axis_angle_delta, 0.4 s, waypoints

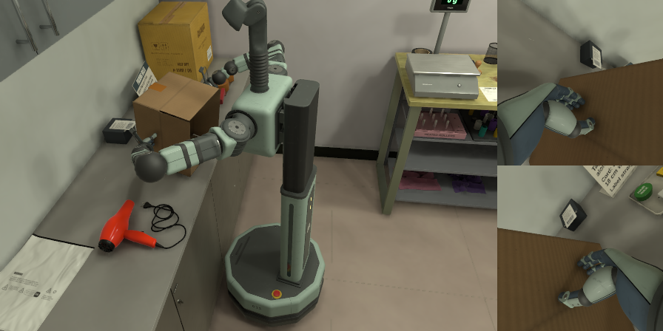R 480 -174 996, 3 100 -2, 72 -4 -69, 60, tips 15 7 105, 18 77 105, 3 83 105, -10 78 102. L 482 117 1003, -1 -100 0, -72 1 69, 32, tips 14 -23 103, 17 -66 105, 3 -71 105, -10 -76 102. Base. Camera -388 1128 1895, 31 -70 -64, -93 -37 -4

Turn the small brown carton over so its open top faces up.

right position: -0.6 2.3 -1.9; rotation: 0.04 1.00 0.02 18.4; gripper: 6.2; thumb: -0.1 -0.6 0.0; index: 0.0 0.0 0.0; middle: 0.1 -0.8 0.1; ring: 0.0 0.0 0.0
left position: -0.5 0.4 -2.1; rotation: 0.05 1.00 -0.05 18.4; gripper: 5.3; thumb: -0.1 1.6 0.2; index: 0.0 -0.7 0.0; middle: 0.0 -0.4 0.0; ring: 0.0 0.0 0.0
base: 0.0 0.0 0.0
